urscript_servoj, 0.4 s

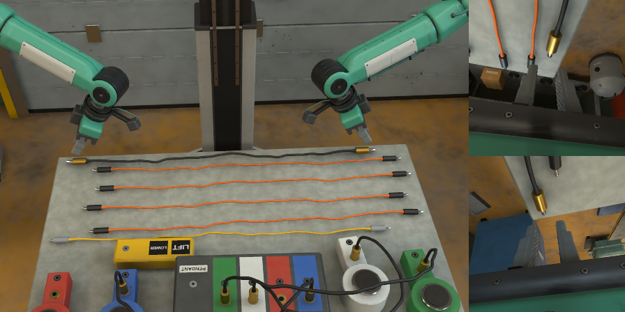R joints 32 58 -83 117 -151 95 -20, 338 -376 73, 1 -50 -87, 100 -1 2, 24. L joints 28 51 -80 117 -153 102 -18, 333 328 71, 1 51 -86, -100 -1 -2, 24. Torso joints 894. Base. Camera 1355 -41 1108, -68 3 -73, 5 100 0
servoj([0.5530, 1.0071, -1.4561, 2.0367, -2.6321, 1.6634, -0.3479]) # right
rq_move(199) # right
servoj([0.4936, 0.8927, -1.4000, 2.0406, -2.6755, 1.7824, -0.3175]) # left
rq_move(199) # left
set_torso([0.894])
set_base([0.000, 0.000, 0.0000])

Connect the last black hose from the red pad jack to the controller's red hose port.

servoj([0.5406, 0.9980, -1.4765, 2.0122, -2.6578, 1.6655, -0.3507]) # right
servoj([0.5332, 0.8713, -1.4784, 2.0130, -2.6704, 1.7868, -0.2878]) # left
set_base([0.000, 0.000, -0.0002])
